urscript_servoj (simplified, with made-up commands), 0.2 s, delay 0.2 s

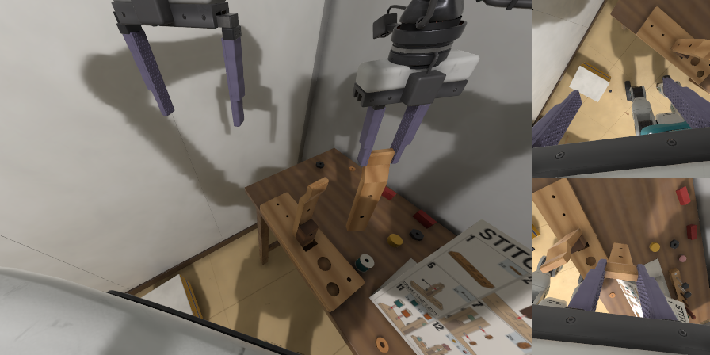R joints 121 22 -102 85 -66 99 -134, 468 -121 326, 0 -14 -99, 25 -96 14, 46. L joints 148 38 -122 96 -47 95 -132, 408 209 406, 0 0 -100, 0 -100 0, 128. Torso joints 391. Base. Head 15 47. Camera 147 21 559, 66 18 -73, 26 -97 0
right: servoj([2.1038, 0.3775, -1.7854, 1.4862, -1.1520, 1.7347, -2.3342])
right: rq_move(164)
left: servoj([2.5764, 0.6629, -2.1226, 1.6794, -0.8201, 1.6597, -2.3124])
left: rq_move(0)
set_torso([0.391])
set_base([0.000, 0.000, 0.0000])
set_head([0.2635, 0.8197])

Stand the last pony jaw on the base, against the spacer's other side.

right: servoj([2.0978, 0.3623, -1.6677, 1.8233, -1.1482, 1.5988, -2.4328])
right: rq_move(183)
left: servoj([2.5754, 0.6635, -2.1231, 1.6800, -0.8210, 1.6582, -2.3124])
set_base([0.000, 0.000, -0.0001])
set_head([0.2618, 0.8197])
